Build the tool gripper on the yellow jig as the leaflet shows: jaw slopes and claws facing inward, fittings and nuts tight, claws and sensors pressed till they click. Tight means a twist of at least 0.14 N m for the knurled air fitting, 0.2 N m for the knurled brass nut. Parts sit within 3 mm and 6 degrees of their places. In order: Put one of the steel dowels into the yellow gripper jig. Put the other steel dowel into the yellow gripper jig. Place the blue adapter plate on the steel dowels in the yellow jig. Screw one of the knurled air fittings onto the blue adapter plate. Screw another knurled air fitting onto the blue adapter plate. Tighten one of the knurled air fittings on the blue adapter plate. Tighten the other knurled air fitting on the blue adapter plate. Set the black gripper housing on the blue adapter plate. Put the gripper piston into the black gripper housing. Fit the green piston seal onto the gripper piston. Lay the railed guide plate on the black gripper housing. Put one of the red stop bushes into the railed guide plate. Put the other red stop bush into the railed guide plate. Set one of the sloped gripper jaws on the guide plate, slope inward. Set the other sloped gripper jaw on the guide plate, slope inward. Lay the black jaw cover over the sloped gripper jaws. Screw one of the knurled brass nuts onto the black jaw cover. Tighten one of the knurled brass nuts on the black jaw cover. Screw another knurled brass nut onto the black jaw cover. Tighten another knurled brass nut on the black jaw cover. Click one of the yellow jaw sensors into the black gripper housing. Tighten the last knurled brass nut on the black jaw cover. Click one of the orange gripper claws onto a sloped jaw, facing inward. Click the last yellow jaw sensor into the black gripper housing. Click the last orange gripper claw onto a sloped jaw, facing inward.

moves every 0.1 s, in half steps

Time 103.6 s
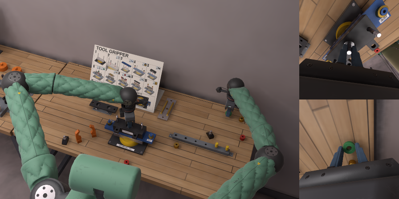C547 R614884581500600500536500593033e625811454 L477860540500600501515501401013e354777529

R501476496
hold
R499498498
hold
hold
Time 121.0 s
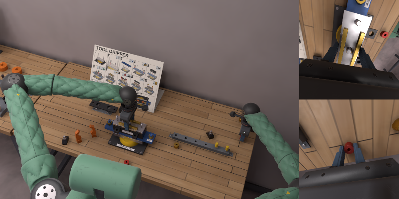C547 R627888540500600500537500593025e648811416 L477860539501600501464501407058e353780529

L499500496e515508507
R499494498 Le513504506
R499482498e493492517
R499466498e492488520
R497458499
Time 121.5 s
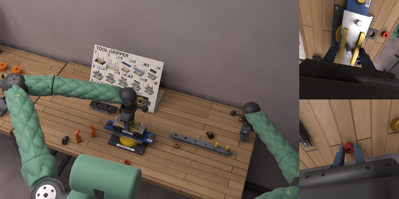C547 R627885540500600500537500593025e649809415 L477861539501600500464501407058e353780529

R497464499
R499478498
hold
hold
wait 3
R499496496
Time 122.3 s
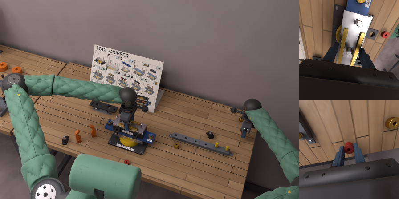C547 R627881540500600500537500593025e649807415 L477861539501600500464501407058e353780529

hold
hold
hold
R476488498 L497498497500500500510
R448478497 L497498497500500500508
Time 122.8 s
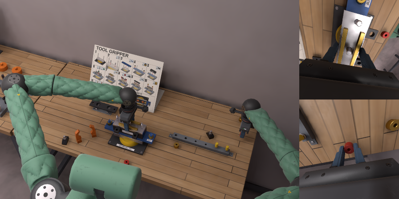C547 R624880540500600500537500593025e649807415 L477861539501600500464501407068e353780529

R422468496
R404464494
R394462495
R397462496e482484538 L498494501
R396460495 L500470500e507494502
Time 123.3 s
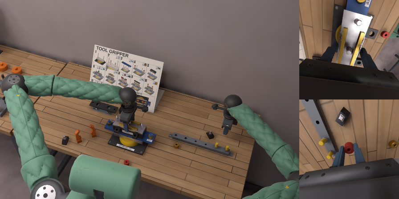C547 R600871539501600500537499593025e647804420 L477860539501600500464501407066e353781529

R395458493 L495444498500502500500e503480497
R397458492 L475424496500510500500e483474487
R397466492e475500549 L451432494500520500478e460490476
R396460495 L431444497500530500500
R398460494 L420466497500536500500
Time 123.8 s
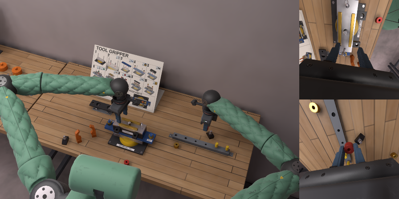C547 R572862537501600500537499593025e642799429 L466844539501600500448501414044e343776523

R399460496 L414482497500538500500
R399462496 L414492497500538500500e435526460
R398462494 L413502495501540502500e434528458
R399462491 L417508494501540502500e436532457
R402462493 L417514494499538503500e438538456
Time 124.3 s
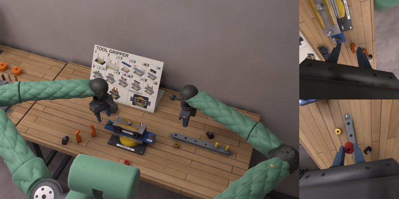C547 R545852536501600500537500593025e633794442 L443845538501600500421501438044e322784510

R400462493 L416518496499538503500e438536452
R402460494e451480558 L418520495500538500500
R400462493e447480559 L417524494500540500500
R399462491e444478558 L417526494501538502500
R399460491e439480560 L416530496501538502500
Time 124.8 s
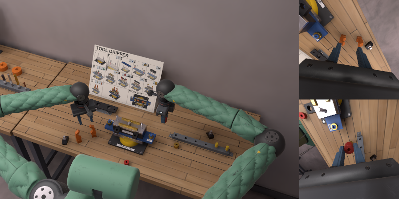C547 R518842535501600500537499593025e620787456 L421852538501600500405501469044e304794493

R402460493e436484559 L418530495500538500500
R402464493e434484558 L415530494500540500500
R404476494e433488556 L417528494501540502500
R415492494e439496549 L420530495501538502500
R449520495e458514536 L421540494500536500500
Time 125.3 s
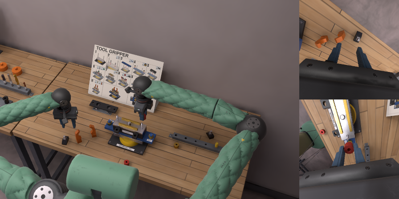C547 R494837534501600500537500593025e604781470 L398861537501600499400501505044e291805474

R484540497e485528518 L428550496500532500500
R501532496e495526510 L454556497501522502500
Re496510506 L486550497
L501532497
L501510497
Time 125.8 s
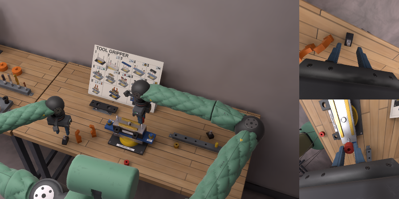C547 R493843533500600500537500593025e603784471 L390874537500600499402500518044e286810465

R499496498
hold
hold
L501496497
R503498497 L503496497
R506498498 L505496496
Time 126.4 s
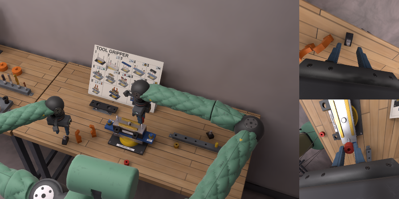C547 R493843534501600500537500593025e603784471 L390873536500600499402501518044e286810465

hold
hold
hold
R501506496
R500514494
